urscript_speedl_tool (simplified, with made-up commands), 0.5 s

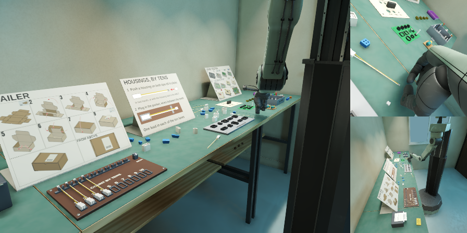R 495 357 1344, 1 100 2, 35 -2 94, 0, tips 22 44 129, 25 69 131, 8 52 89, -13 48 80. Base. Camera 1157, 0 26 96, 100 2 0

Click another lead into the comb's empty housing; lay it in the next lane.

speedl(in_tool([0.044, 0.005, 0.045, 0.00, 0.00, 0.00]), a=5)
rq_move(255)
set_thumb([0.000, 0.000, 0.000])
set_index([0.000, 0.000, 0.000])
set_middle([0.000, 0.000, 0.000])
set_ring([0.000, 0.000, 0.000])
set_base([0.000, 0.000, 0.000])
